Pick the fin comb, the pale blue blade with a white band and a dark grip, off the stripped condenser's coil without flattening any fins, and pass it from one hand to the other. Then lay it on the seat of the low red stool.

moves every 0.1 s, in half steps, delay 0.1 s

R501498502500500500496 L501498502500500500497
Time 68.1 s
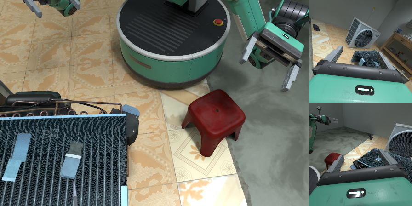C558 R429611402561518423428474436110e393673503 L562612340449509414417466545110e610687428

R501508488502504499500 L493502503499502498500
R501522467504508500495 L481506506499508494494
R499540444512516501500 L470512511499514487500
R499554422518526501496 L463516514496520482497
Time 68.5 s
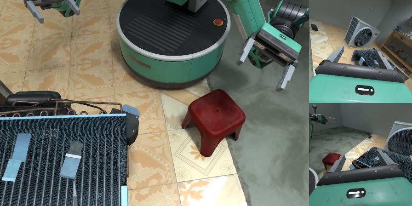C558 R429615397558521421425476439101e393673501 L559613341446511416418469549103e611687429

R500562410520530502500 L459518516497524479500
R501564408522532501495e530502448 L460520518497526479497
R500562410522532501500e536502443 L460520518497526479500
R500562410522532501496 L460522518497526477496
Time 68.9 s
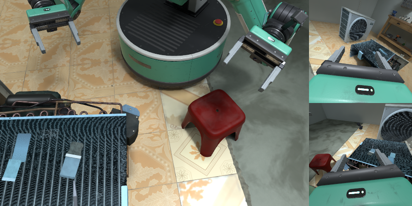C558 R430628378540534415413484453092e398673493 L550618344435518427424483563097e616683429

R500562410520532502500 L462520519497526477500
R502562410520534502495 L462522519497526479497
R503562411522534501500 L462522519497526479500
R503560411522532501496 L463522520497524479497
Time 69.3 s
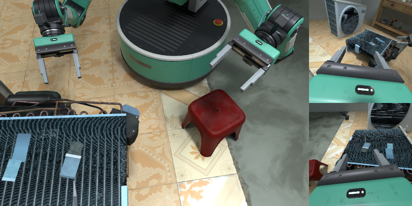C558 R430642358519548415405489472083e406672480 L542623347425528440436496577090e622678427

R505558411522532501500 L463522520497524479500
R507558412522532501496e542460427 L465524520497526477496
R510558413522532501500e521436428 L468524521497526477500
R508558414520532502495e509416426 L468524523497526479497
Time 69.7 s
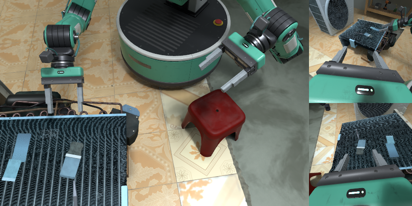C558 R431656338500562422401491493075e415666464 L534628351421539453452507587083e626672422

R505550421519528503500e514410428 L468526523497524479500
R505540437516524502500e522418436 L468526523497524479500
R504526455511518500500e525434448 L472522521498524481500
R502516469508512499500e524454465 L478520519497520484500
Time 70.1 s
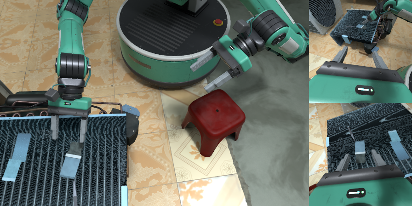C558 R433666323484572432401489511070e419648449 L527635356420551467471515594080e630665416

R501508482504508500500e516468478 L485514515497514488500
R501504493e506480489 L490510511499510492500
R501498497e498486496 L494504507499506494500
Re497490497 L497500503
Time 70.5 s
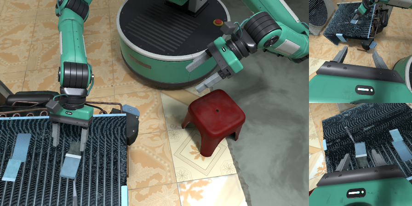C558 R433668319481574435402489516070e422640444 L524638359422557474482518597080e632660412

hold
R501498502e493488499
Re493488499
hold
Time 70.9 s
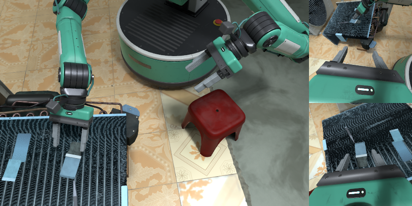C558 R433668319481574435402488516070e420638444 L524638359422558475482519597080e632659411

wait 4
R499496503 L501496502
L499496503
L499496503
hold
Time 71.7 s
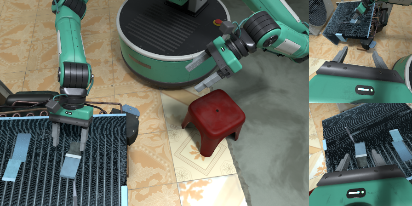C558 R433668319481574435402489516070e420638444 L524638359422558475482519597080e632659411

hold
R500498500
R500508496e504490494
R498522490e504482489
R496538486502500499500e510478487
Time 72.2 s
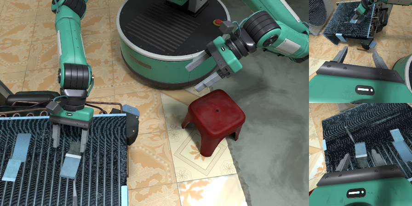C558 R433670318481574435402489516070e420637444 L524638359422558475482519597080e632659411

R496548486e517488488
R497540493500500500500e517504495
R496530500500500500494
R498516501
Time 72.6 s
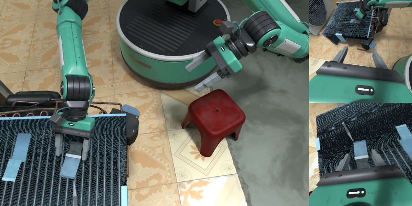C558 R432679316481574436402489516067e422635442 L524638359422558475482519597080e632659411

R499510503500500500496
R499504503
hold
R500498500
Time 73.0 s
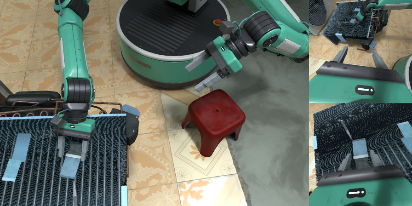C558 R431682316481574436402489516060e423636442 L524638359422558475482519597080e632659411

R501498502498500501481
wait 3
R498498501500500500492
hold
hold
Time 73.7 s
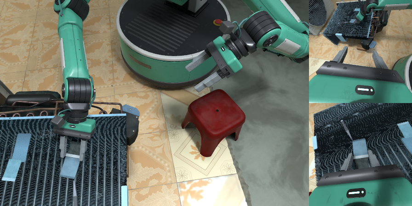C558 R431682316481574436402489516048e423636442 L524638359422558475482519597080e632659411

hold
R503484501 L499498503500502500500
R507470501 L499500503499502498500
R518456505500494500500 L497502503499504498500
R526450510500488500500 L496504506498504496500
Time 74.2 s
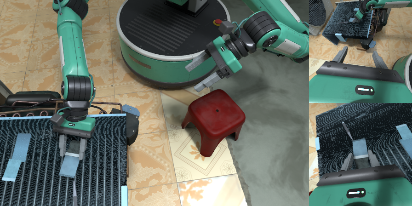C558 R433678316481574436402488515048e422635442 L524638359423558476484519597080e632658411

R536450517498478501500 L496502506498504496500
R545454522498468501500 L496502506498504496500
R549462527498464501500 L495504504500504496500
R554464529498462501500 L497504503500504496500
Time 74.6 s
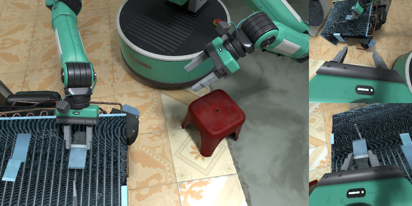C558 R441668320493574433401488497048e416634444 L523639360423560478487520597080e632657410

R555470531498462501500 L498502505499504498500
R553472531496464502500 L496502506499504498500
R554474533496464502500 L496504506498504496500
R555476535499464503500 L495504504498504496500
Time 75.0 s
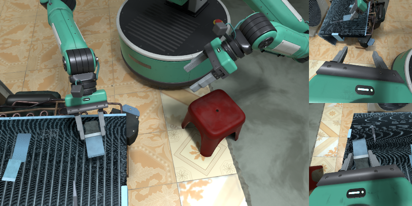C558 R453662326511572432406486470048e410634448 L522640361424562480491520598080e633656409

R557478536499462503500 L495502504500504496500
R555480537498462501500 L496502506500504496500
R554482540498464501500 L496504506498504496500
R556482539498464501500 L496504506499504498500
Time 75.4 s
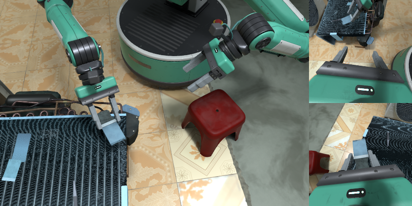C558 R465658334528572436418484446048e407634450 L521642362425564482494521598080e633654407

R556482539498464501500 L495502504499504498500
R554484540498464501500 L497502503498504496500
R554486540498464501500 L498502505500504496500
R556486539498464501500 L496502506500504496500
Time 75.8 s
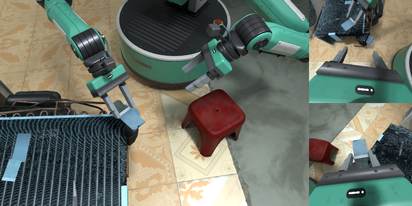C558 R477655342543571445435482426048e406634450 L520643362426566484498521598080e633653406

R555486541499464503500 L496504506498504496500
R554486544499464503500 L496504506498504496500
R553486542498464501500 L496504506499504498500
R553488540498464501500 L495502504499504498500
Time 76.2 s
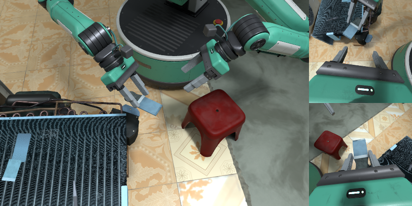C558 R489652351555572458458480411048e408634449 L520644363428568486501522598080e634651405

R553490542498462501500 L497502503500504496500
R553490542498464501500 L497500503
R545492537498470501500 L499500503499502498500
R535492530499476503500 L499500503
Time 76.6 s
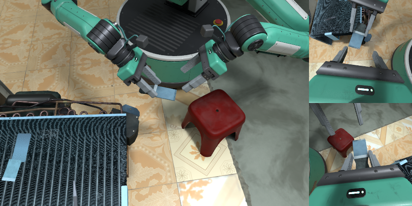C558 R500651359564572473483479404048e411634447 L519645364429569488504522598080e634649403

R522494521498482501500
R515496513498488501500
R508496508
R504496505500498500500
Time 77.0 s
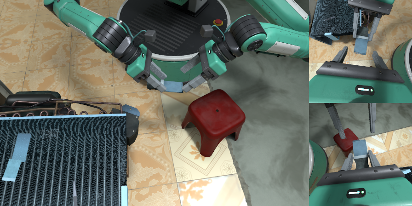C558 R505650363566572480495478403048e414634446 L519645364429569488504522597080e634649403

hold
hold
hold
L487510501500502500493
L476522500500502500486
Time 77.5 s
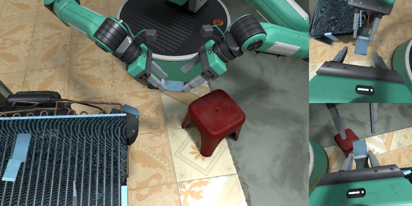C558 R505650363566572481495478403048e414634445 L519645364429569488504522597080e634649403

L473524499
L478520501501502502493
L486512502
L494506501
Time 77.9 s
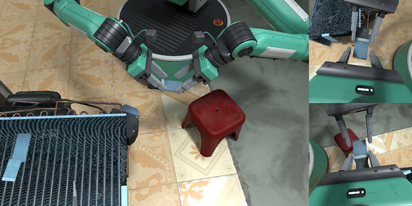C558 R505650363566572481495478403048e414634445 L514650364428569489506522597059e632648401

hold
L498498501
L498498501500500500480
hold
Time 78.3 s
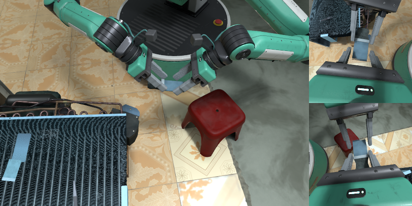C558 R505650363566572481495478403048e414634445 L513651364428569490506521598059e632648400

hold
hold
L501496502500500500491
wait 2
L500498500
hold
R501498502500500500526
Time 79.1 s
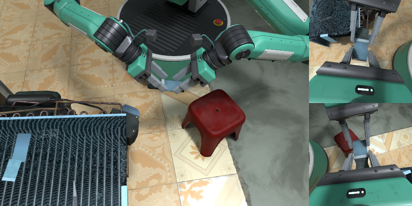C558 R505650363566572480495478403048e414634445 L513651364428569490506521598047e632648400

hold
hold
hold
R498496501 L503498503
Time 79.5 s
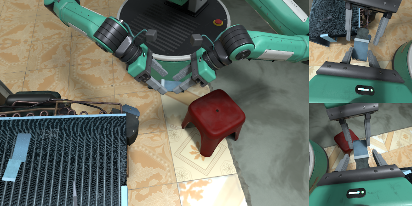C558 R506650363566572480495478403074e414634445 L513651363428569490506521598047e632648400

R489486505 L522504501500496500500
R479476507 L544514500502490499500
R467464510 L561532506504480500500
R462458512e477486508 L570548511506470499500
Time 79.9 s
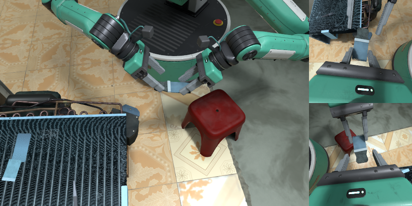C558 R503647364566572480495478403074e413633446 L519653363429569487501520598047e634652406

R464458512e480490509 L573558518508464499500
R470466511 L571562522511464500500
R477474508 L567564523509464500500
R485482506 L565566524508464499500
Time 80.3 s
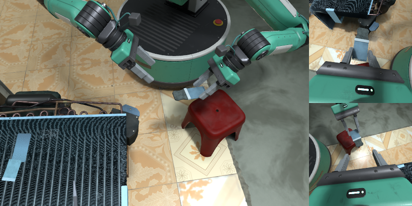C558 R495639366566572480495478403074e408630448 L535666367434570474476513596047e637664431

R493490503 L564568527508464499500
L562568527509464500500
L559570531509464500500
L557570532509464500500
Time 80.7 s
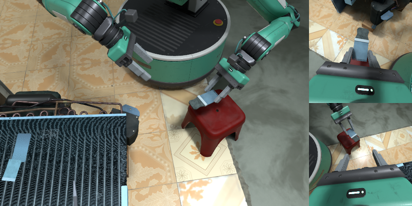C558 R494637367567572480495478403074e406629449 L548682372442572461450507587047e635670460

L557570532508464499500e468502608
L554568533508466499500e463498599
L546560530508470499500
L535548524506476499500
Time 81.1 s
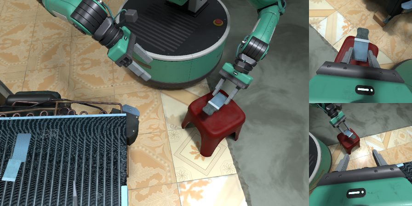C558 R494637367567572480495478403074e406629448 L560697379454575453430502571047e628671485

L525532517504484500500
L516520512503492501500
L508510508
L502504504
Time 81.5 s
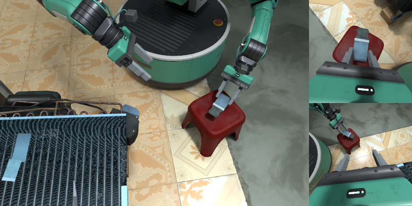C558 R494637367567572480495478403074e407629448 L565704382459576451423499563047e622671495

L501500502
hold
hold
L499516503
L497534503498500501500
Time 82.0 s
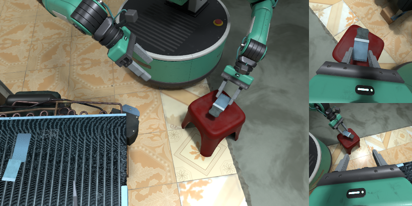C558 R494637367567572480495478403074e407629448 L565704383459576451423499564047e622670496

L497538503
L499532503
L499524503
L501516502
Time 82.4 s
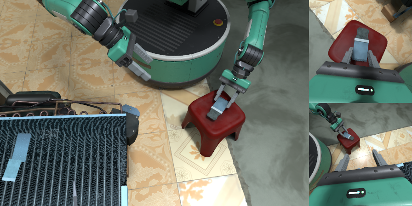C558 R494637367566572480495478403074e407629448 L565712383458576450423499564047e619671498

L500506500
L500502500
hold
hold
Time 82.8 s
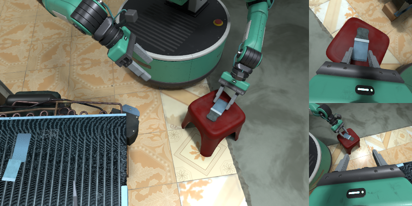C558 R494637367566572480495478403074e407629448 L565715383458576450423499564047e618672498

hold
L500498500500500500516
hold
hold
hold
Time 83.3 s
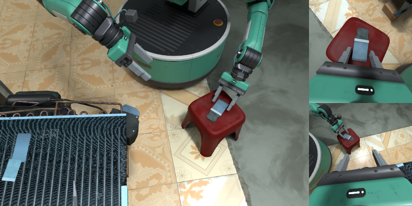C558 R494637367566572480495478403074e407629448 L565715383458576450423499564063e618672498

L501486502498500501512
L506466504
L514446507496500502500
L526430510495500504500
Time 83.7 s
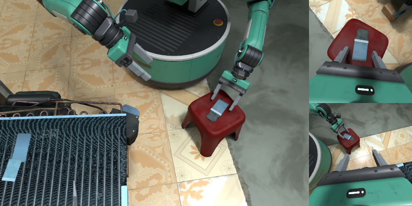C558 R494637367567572480495478403074e407629448 L565712383458576450423499564075e619671499

L532426514493500505500e499476533
L532436514492500506500e466502541
L527452512493500505500e458514534
L519466509495500504500e469510520
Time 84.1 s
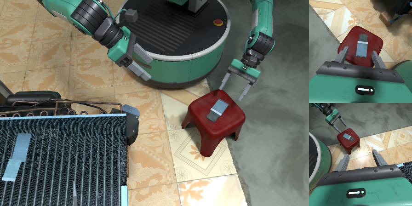C558 R494637367567572480495478403074e407629448 L572697386456572446423500564075e619666505

L511478506e483504512
hold
hold
hold
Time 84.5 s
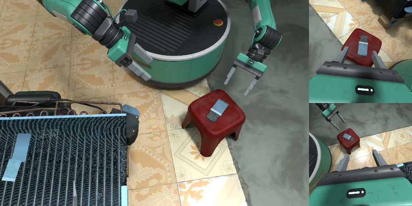C558 R494637367567572480495478403074e407629448 L575693387454570445423500564075e615667508

hold
hold
hold
hold
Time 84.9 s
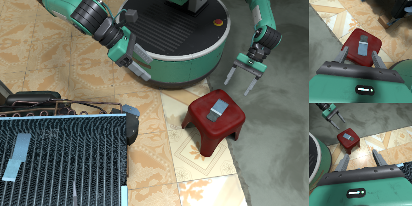C558 R494637367566572480495478403074e407629448 L574693387454570445423500564075e615667508

hold
hold
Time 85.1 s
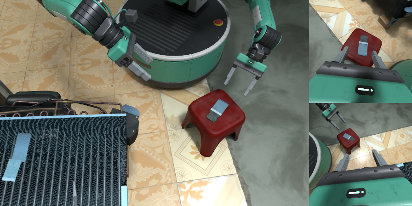C558 R494637367567572480495478403074e407629448 L574693387454570445423500564075e615667508

hold
hold
L500498500
done
